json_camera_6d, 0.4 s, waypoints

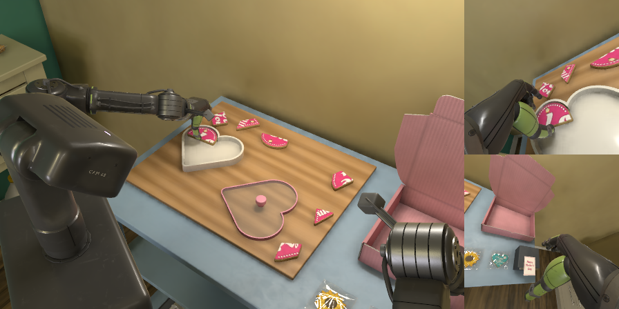R 300 211 684, 2 75 67, 88 -32 34, 96, tips 15 -12 123, 21 106 124, 4 106 125, -13 107 122, -28 104 102. L -86 -85 1386, 13 60 79, -36 77 -53, 42, tips 15 -8 124, 15 -85 125, 6 -43 74, -10 -40 66, -22 -39 59. Base. Camera 903, -1 -75 -66
{"right": {"position": [0.300, 0.211, 0.684], "rotation": [-0.469, -0.582, 0.664, 0.883, -0.324, 0.339], "gripper": 0.096, "thumb": [0.015, -0.012, 0.123], "index": [0.021, 0.106, 0.124], "middle": [0.004, 0.106, 0.125], "ring": [-0.013, 0.107, 0.122], "little": [-0.028, 0.104, 0.102]}, "left": {"position": [-0.086, -0.085, 1.386], "rotation": [0.923, 0.218, -0.317, -0.363, 0.770, -0.525], "gripper": 0.042, "thumb": [0.015, -0.008, 0.124], "index": [0.015, -0.085, 0.125], "middle": [0.006, -0.043, 0.074], "ring": [-0.010, -0.040, 0.066], "little": [-0.022, -0.039, 0.059]}, "base": [0.000, 0.000, 0.000]}

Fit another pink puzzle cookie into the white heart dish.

{"right": {"position": [0.301, 0.211, 0.684], "rotation": [-0.469, -0.583, 0.663, 0.883, -0.324, 0.339], "gripper": 0.096, "thumb": [0.015, -0.012, 0.123], "index": [0.021, 0.106, 0.124], "middle": [0.004, 0.106, 0.125], "ring": [-0.013, 0.107, 0.122], "little": [-0.028, 0.104, 0.102]}, "left": {"position": [-0.002, -0.118, 1.404], "rotation": [1.000, -0.024, -0.013, 0.009, 0.721, -0.693], "gripper": 0.042, "thumb": [0.015, -0.008, 0.124], "index": [0.015, -0.085, 0.125], "middle": [0.006, -0.044, 0.073], "ring": [-0.010, -0.040, 0.066], "little": [-0.021, -0.039, 0.059]}, "base": [0.000, 0.000, 0.000]}
